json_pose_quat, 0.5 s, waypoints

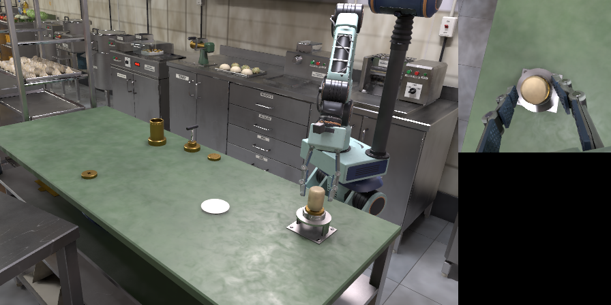R 402 376 124, 30 30 -91, 71 -70 1, 63. Base. Camera 1075 1136 644, -42 -82 -39, -90 44 4
{"arm": {"position": [0.402, 0.376, 0.124], "rotation": [0.081, -0.900, -0.378, -0.201], "gripper": 0.063}, "base": [0.000, 0.000, 0.000]}

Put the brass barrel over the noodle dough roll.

{"arm": {"position": [0.410, 0.339, 0.198], "rotation": [0.072, -0.916, -0.336, -0.206], "gripper": 0.066}}
